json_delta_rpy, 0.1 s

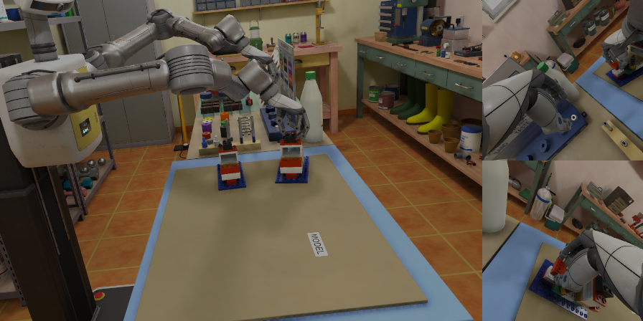R 752 42 101, -1 0 -100, 97 -23 -1, 25, tips 15 29 134, 26 71 135, 7 71 135, -11 47 60. L 684 273 227, 0 0 -100, -98 21 0, 44, tips 14 -21 134, 26 -81 135, 7 -81 135, -11 -44 71. Base. Camera 576 -1170 520, 0 93 -37, 99 -4 -9

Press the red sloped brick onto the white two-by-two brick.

{"right": {"position": {"x": 0.0, "y": 0.0, "z": -5.0}, "grip": 0.10, "middle": {"middle_x": 0.0, "middle_y": 0.9, "middle_z": 1.0}}}
